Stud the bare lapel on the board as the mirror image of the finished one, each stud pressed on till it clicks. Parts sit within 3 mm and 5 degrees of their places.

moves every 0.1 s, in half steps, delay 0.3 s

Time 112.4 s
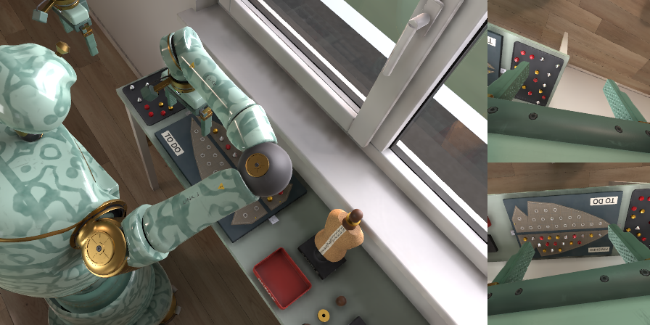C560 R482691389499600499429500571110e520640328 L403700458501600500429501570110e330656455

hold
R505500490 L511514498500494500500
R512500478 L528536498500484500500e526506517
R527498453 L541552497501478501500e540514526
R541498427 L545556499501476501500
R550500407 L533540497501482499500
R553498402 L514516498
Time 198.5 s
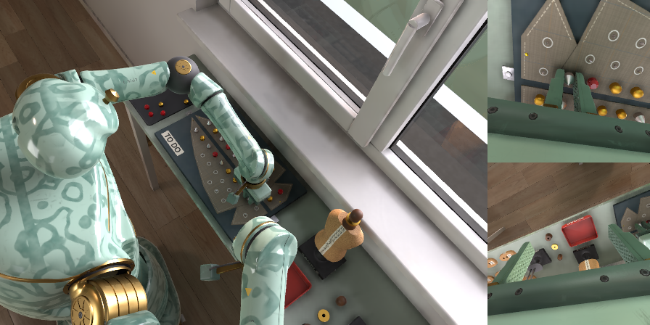C560 R519691292499600500457500590110e509655224 L524760367501600500441501581015e476683417

L499496502
L499492502
hold
L500492500
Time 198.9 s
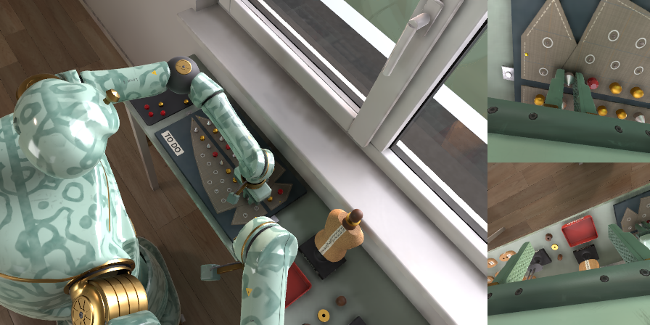C560 R519691292499600500457499590110e509656224 L524761367500600499441500581015e476683417

hold
L500492500503502499510
hold
L497496501500500500500
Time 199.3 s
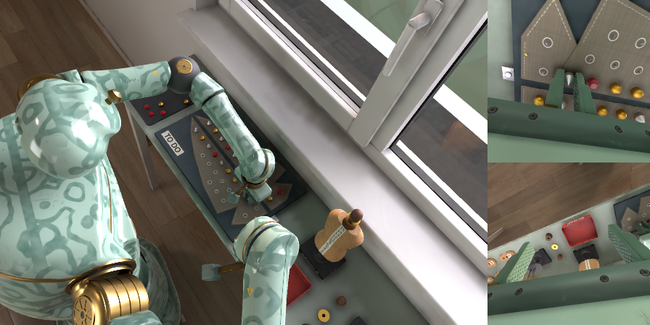C560 R519691292499600500457499590110e509656224 L524760367500600499441500581015e476683417

hold
L498500499
L498492499
L498484499
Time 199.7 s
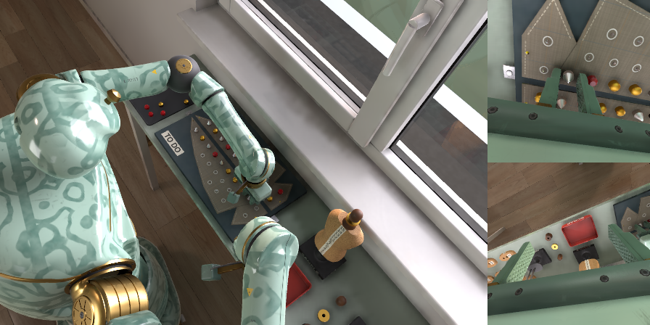C560 R519691292499600500457500590110e509656224 L524759367500600500441500581025e476682417

L495474506
L484468517
L466470539500502500500
L448478561500504500500
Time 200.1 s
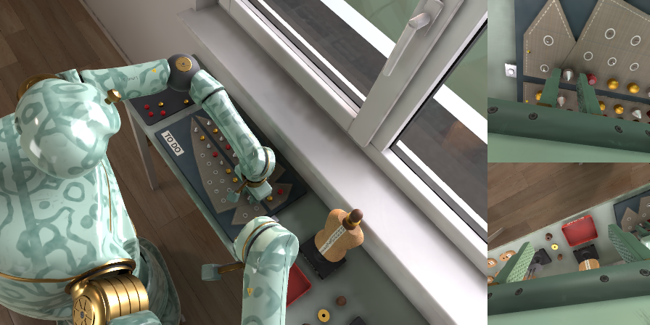C560 R519691292499600500457499590110e509656224 L524756367500600500441500581025e476680418

L435488577499504502500
L429496585499504502500
L425500587500506500500
L423500586501506503500
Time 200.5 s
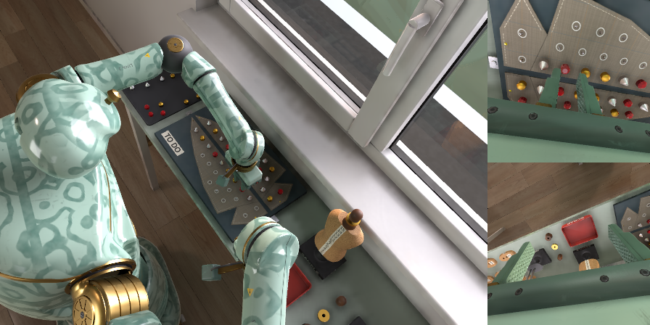C560 R519691292499600500457499590110e509656224 L514751379500600500443500582025e468675432

L425500587501504503500
L424500589501504503500
L424500589501506503500
L425500587502506501500
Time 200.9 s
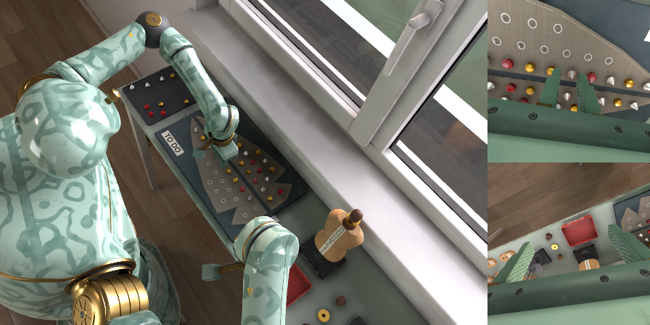C560 R519691292499600500457499590110e509656224 L500751396500600500446501584025e456674445

L425502587502504501500
L423502586499504502500
L422500588499506502500
L424500589501506503500
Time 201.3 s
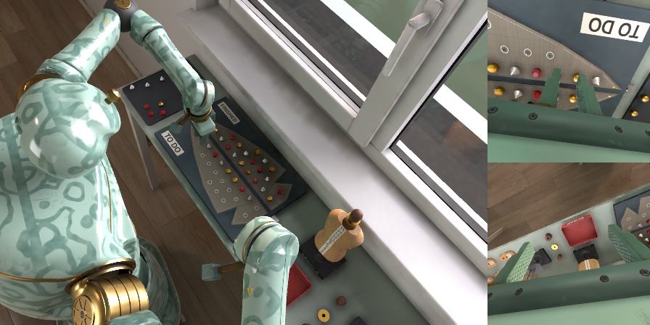C560 R519691292499600500457499590110e509656224 L484751415501600500449500586025e435674459

L425504587501504503500
L426510585501504503500
L427514584502506501500
L431516579
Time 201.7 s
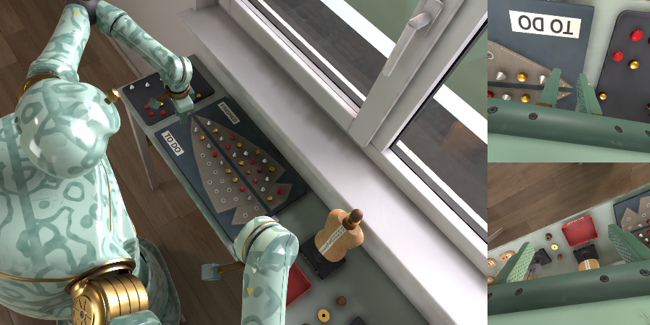C560 R519691292499600500457499590110e509656224 L467752436500600499453501588025e402677465

L447514558501502503500
L467510537501502503500
L484506517
hold
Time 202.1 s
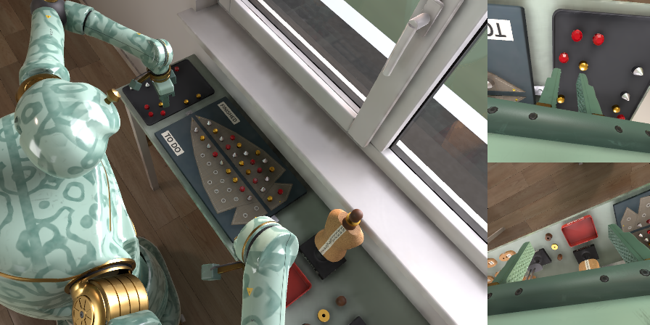C560 R519691292499600500457499590110e509656224 L453755452500600500456500590025e384679462

hold
L500498500
L500502500
L500516500
L498530499
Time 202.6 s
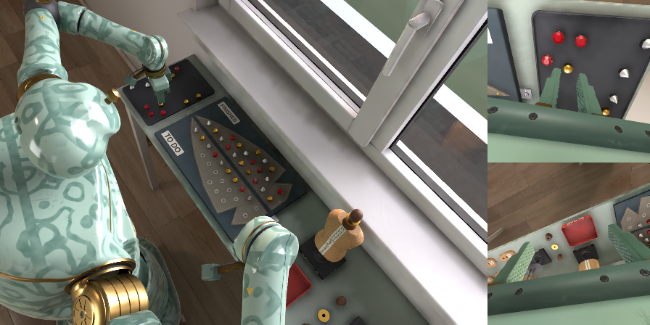C560 R519691292499600500457500590110e509656224 L451756455500600500456500590025e382679462

L498532499
L500530500
L500520500
L498510499
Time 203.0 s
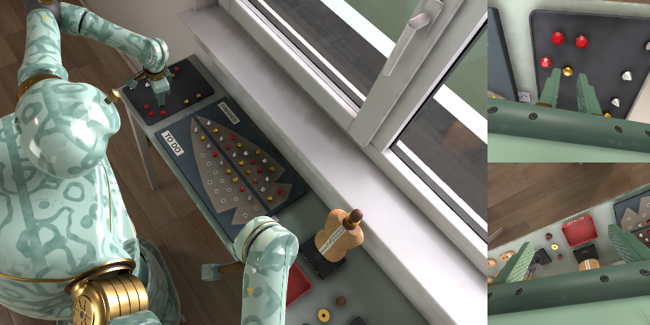C560 R519691292499600500457500590110e509656224 L451760455500600500456500590025e384680462

hold
hold
L501498498500500500475
hold
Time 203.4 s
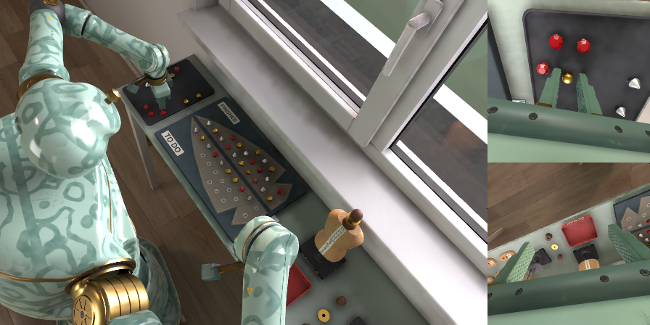C560 R519691292499600500457500590110e509656224 L451764455500600500456500590025e385681463

hold
hold
hold
hold
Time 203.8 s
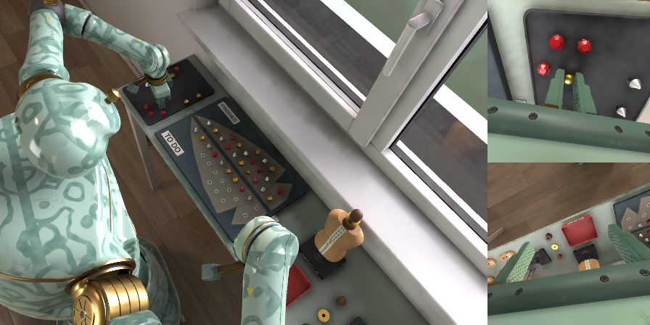C560 R519691292499600500457500590110e509656224 L451764454500600500456500590015e385681463

L500488500
L500474500
L504458493
L513450484
L530456464
L548468444500500500500
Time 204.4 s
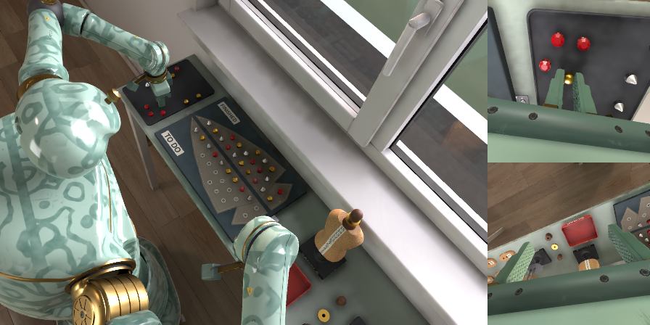C560 R519691292499600500457500590110e509656224 L452759454500600500456500590015e383680462

L561482430e580484515
L568494422
L568498418
L568500418499500497500
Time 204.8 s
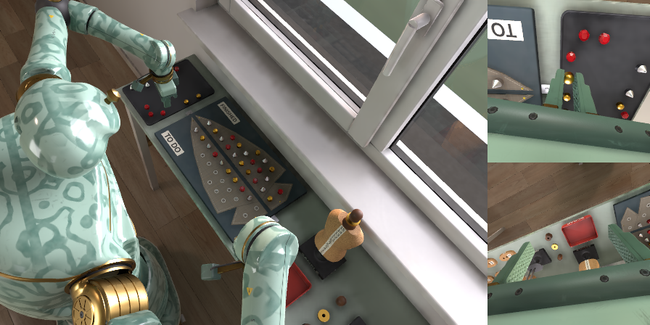C560 R519691292499600500457500590110e509656224 L461752443499600500456499590015e394678464

L567500420
L567500420
L568500418
L569500419
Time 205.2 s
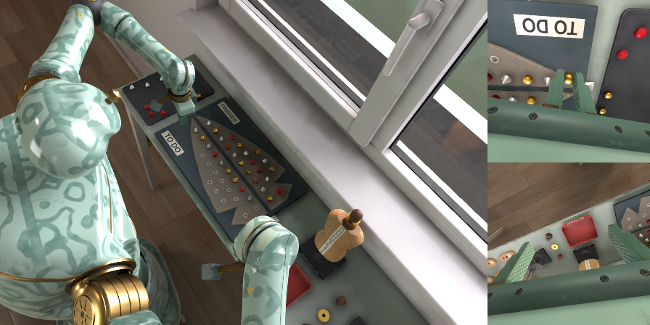C560 R519691292499600500457500590110e509656224 L474751427500600501456499590015e412676465

L569498421
L567498420
L567498420
L567498420
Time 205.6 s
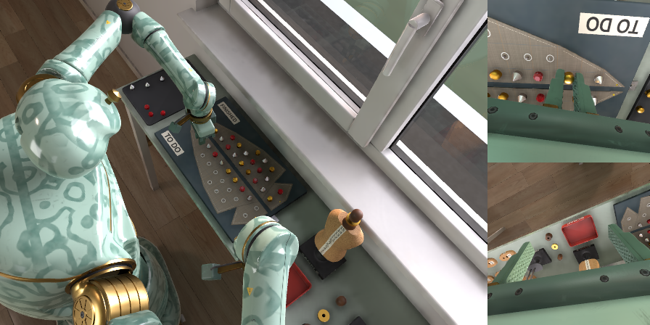C560 R519691292499600500457500590110e509656224 L488752410499600500456499590015e435675459

L569498421
L569500421
L567500420
L567500420
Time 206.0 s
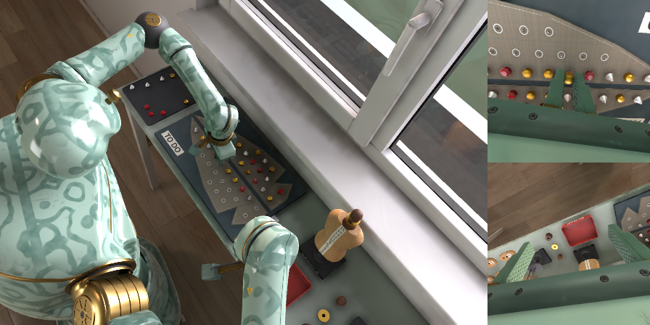C560 R519691292499600500457500590110e509656224 L505751390499600500456499590015e459675442

L569502421
L567506424
L558512433
L546514447
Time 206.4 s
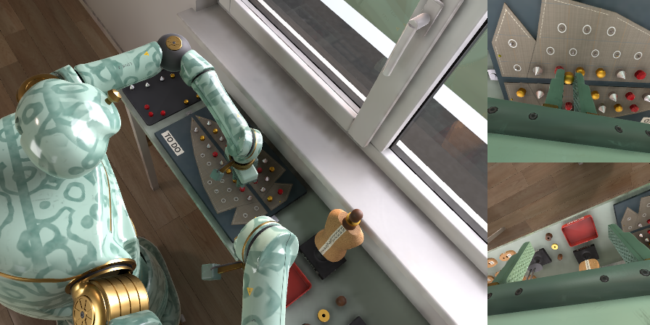C560 R519691292499600500457500590110e509656224 L519752372499600500456499590015e473677424

L528514467
L514510487
hold
hold
